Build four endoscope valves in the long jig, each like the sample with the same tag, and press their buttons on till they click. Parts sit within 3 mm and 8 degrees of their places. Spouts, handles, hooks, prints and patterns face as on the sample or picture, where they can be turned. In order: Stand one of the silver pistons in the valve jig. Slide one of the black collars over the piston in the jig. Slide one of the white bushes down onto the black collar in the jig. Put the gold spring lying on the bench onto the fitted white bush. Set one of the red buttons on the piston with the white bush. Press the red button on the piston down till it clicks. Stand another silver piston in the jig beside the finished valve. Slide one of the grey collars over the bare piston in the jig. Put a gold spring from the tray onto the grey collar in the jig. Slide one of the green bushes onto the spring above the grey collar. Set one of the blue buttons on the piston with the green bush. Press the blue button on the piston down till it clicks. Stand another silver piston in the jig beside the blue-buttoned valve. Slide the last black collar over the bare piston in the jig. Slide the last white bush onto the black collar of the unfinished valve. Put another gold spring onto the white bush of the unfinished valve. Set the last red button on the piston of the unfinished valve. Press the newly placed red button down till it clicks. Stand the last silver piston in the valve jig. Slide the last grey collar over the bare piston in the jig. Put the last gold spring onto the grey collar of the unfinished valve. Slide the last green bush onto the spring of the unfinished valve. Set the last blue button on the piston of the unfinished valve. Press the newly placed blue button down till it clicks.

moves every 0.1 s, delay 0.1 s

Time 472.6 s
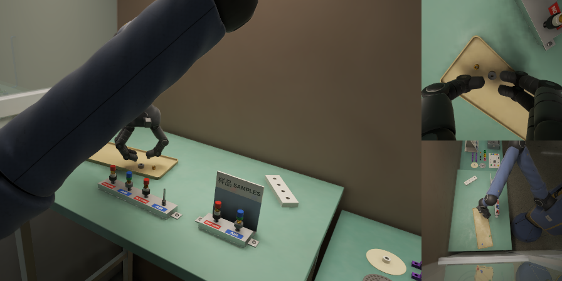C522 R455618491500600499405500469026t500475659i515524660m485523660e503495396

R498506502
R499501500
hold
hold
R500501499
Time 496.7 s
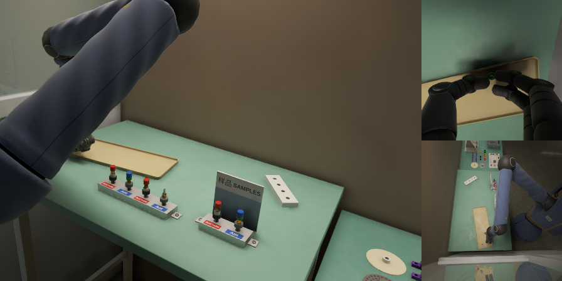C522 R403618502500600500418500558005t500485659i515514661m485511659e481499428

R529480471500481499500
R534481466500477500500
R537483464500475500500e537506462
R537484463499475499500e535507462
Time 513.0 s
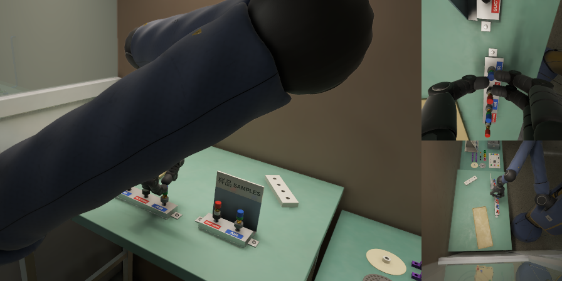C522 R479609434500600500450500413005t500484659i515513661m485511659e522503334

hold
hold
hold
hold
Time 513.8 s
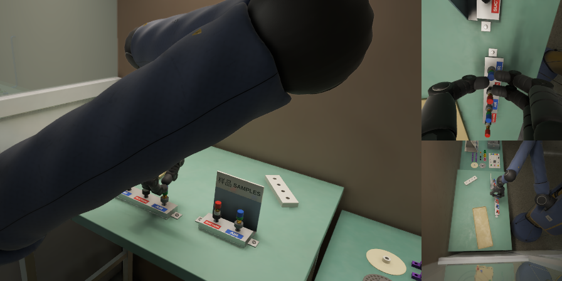C522 R479609434500600500450500413005t500484659i515513661m485511659e522503334

hold
hold
hold
hold
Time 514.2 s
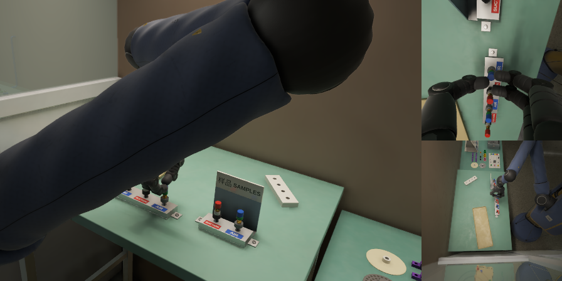C522 R479609434500600500450500413005t500484659i515513661m485511659e522503334

hold
hold
hold
hold
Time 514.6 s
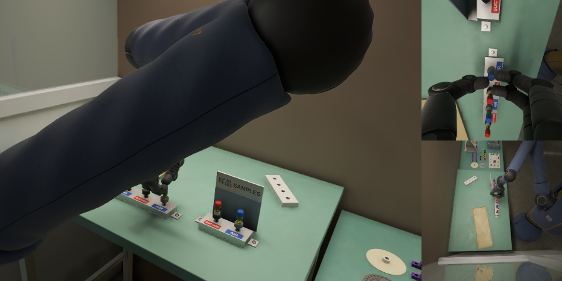C522 R479609434500600500450500413005t500484659i515513661m485511659e522503334

hold
hold
hold
hold
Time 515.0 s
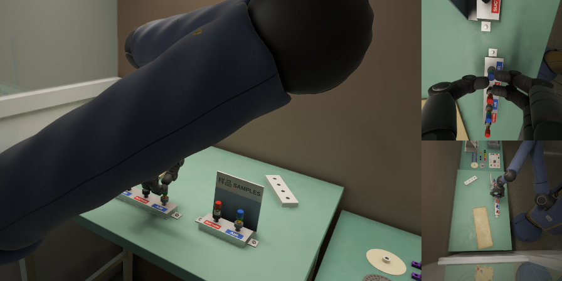C522 R479609434500600500450500413005t500484659i515513661m485511659e522503334

hold
hold
hold
hold
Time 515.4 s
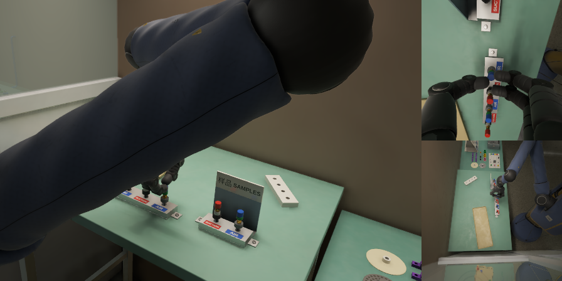C522 R479609434500600500450500413005t500484659i515513661m485511659e522503334

hold
hold
hold
hold
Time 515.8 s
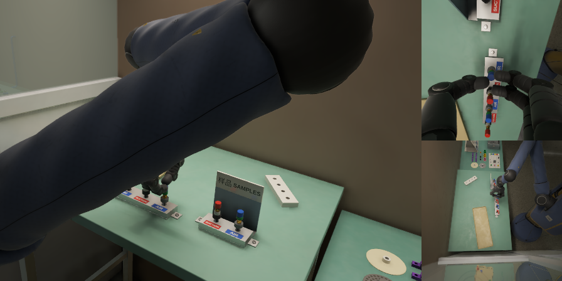C522 R479609434500600500450500413005t500484659i515513661m485511659e522503334

hold
hold
hold
hold
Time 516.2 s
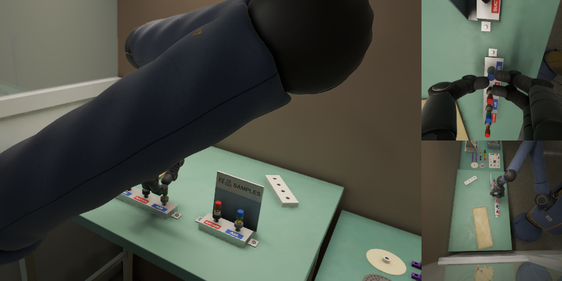C522 R479609434500600500450500413005t500484659i515513661m485511659e522503334

hold
hold
Rt500504497m500499500
hold
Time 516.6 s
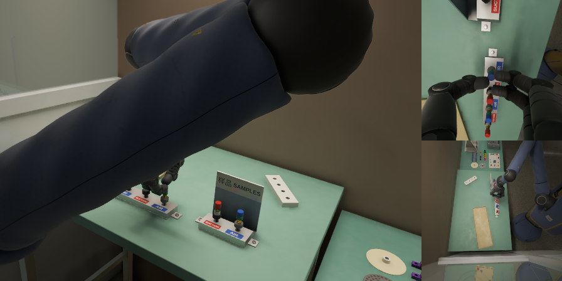C522 R479609434500600500450500413005t500484659i515513661m485510659e522503334

hold
hold
hold
hold
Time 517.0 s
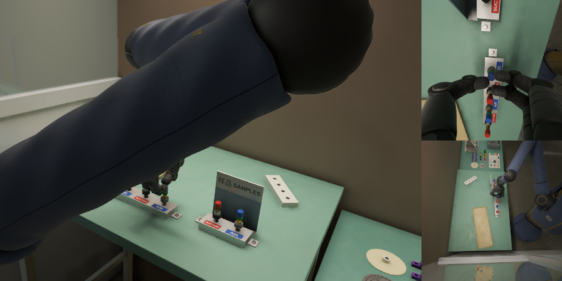C522 R479609434500600500450500413004t500484659i515513661m485510659e522503334

hold
hold
hold
hold
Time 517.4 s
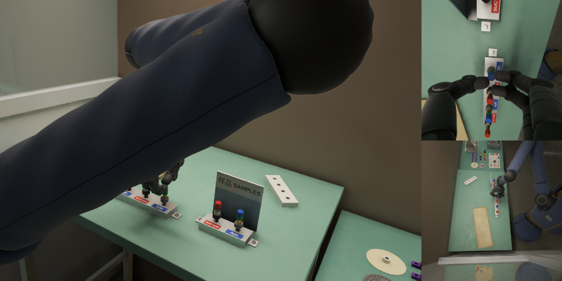C522 R479609434500600500450500413004t500484659i515513661m485510659e522503334

hold
hold
hold
hold
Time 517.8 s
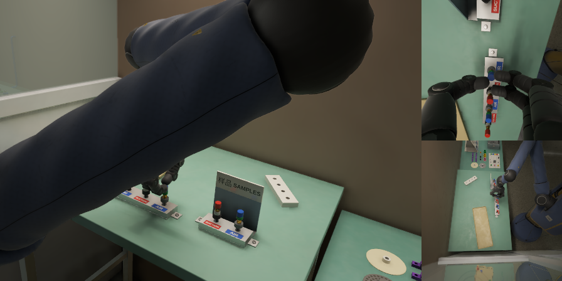C522 R479609434500600500450500413004t500484659i515513661m485510659e522503334

hold
hold
hold
R498500499
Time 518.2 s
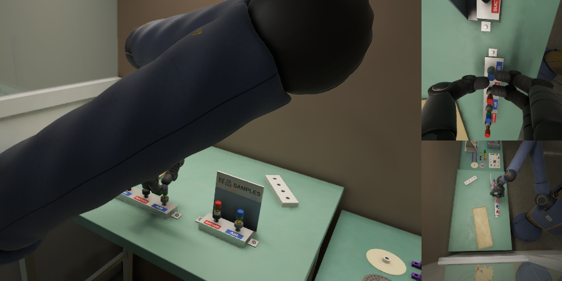C522 R479609434500600500450500413004t500484659i515513661m485510659e522503334

hold
hold
hold
Rt500502499i500498499
R498500499t500500501i500499500
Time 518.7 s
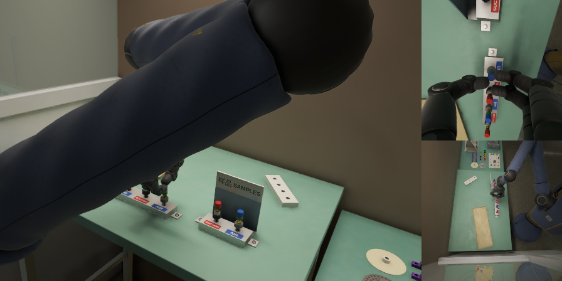C522 R479609434500600500450500413005t500484658i515513661m485510659e522503334

Rt500498500i500501500m500502500
Rt500497500i500503500m500503500
Rt500496500i500504500m500504500
hold
